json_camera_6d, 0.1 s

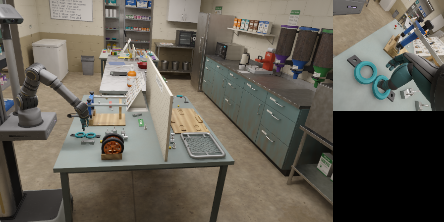R -552 111 1615, -8 92 38, -7 -38 92, 44, tips 13 11 104, 18 68 105, 3 68 105. Base. Camera 831, 8 -92 -38
{"arm": {"position": [-0.552, 0.111, 1.615], "rotation": [-0.995, -0.044, -0.093, -0.069, -0.384, 0.921], "gripper": 0.044, "thumb": [0.013, 0.011, 0.104], "index": [0.018, 0.068, 0.105], "middle": [0.003, 0.068, 0.105]}, "base": [0.000, 0.000, 0.000]}

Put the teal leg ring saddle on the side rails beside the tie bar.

{"arm": {"position": [-0.554, 0.129, 1.625], "rotation": [-0.995, -0.044, -0.093, -0.069, -0.384, 0.921], "gripper": 0.044, "thumb": [0.013, 0.012, 0.105], "index": [0.018, 0.067, 0.105], "middle": [0.003, 0.068, 0.105]}, "base": [0.000, 0.000, 0.000]}
